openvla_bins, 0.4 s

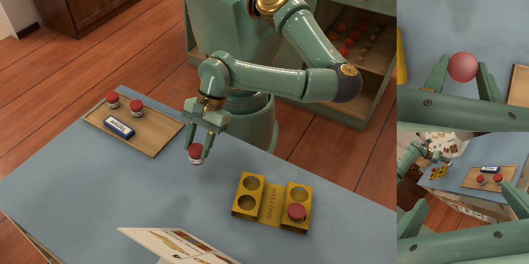R -271 -500 1111, 22 90 -37, -91 33 24, 110. L -4 43 876, -24 88 41, -81 -41 41, 41. Base. Camera 1568, -4 -67 -74

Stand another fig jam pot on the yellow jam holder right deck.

128 128 128 128 128 128 255 184 161 95 127 126 127 70 128 128 128
